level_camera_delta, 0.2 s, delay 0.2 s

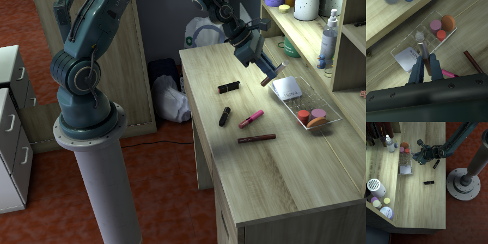R 188 696 1039, 61 77 -18, -27 -1 -96, 15. Camera 825, -5 63 77, 100 9 0

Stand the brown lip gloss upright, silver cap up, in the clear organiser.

R524505487490503464485
